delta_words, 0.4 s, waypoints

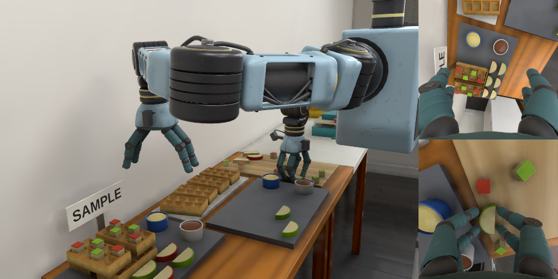R 248 452 1131, 0 100 0, 75 0 66, 29, tips 19 -23 131, 19 23 131, -19 23 131, -19 -23 131. L -116 270 773, 0 100 0, 96 0 -29, 112, tips 19 71 128, 19 -71 128, -19 -71 128, -19 71 128. Base. Camera 1331, -1 28 96, 100 4 0

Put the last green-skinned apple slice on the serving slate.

R right 0 tipaway 0 close 10t500505500i500495500m500496499r500504500 L right 0t500500499i500500500m500500500r500500499 B500500500
